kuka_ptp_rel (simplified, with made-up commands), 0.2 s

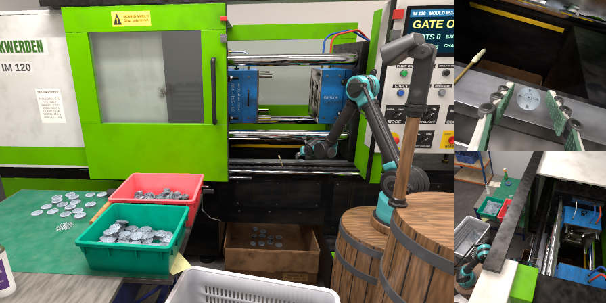R joints -28 37 151 -29 41 -144, 915 242 122, 82 8 -57, 10 -100 0, 58. Camera -918 583 756, 95 8 -31, 8 -100 -1

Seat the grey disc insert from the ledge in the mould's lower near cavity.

PTP_REL {A1 0.04, A2 1.11, A3 0.60, A4 0.05, A5 -0.01, A6 -0.06}
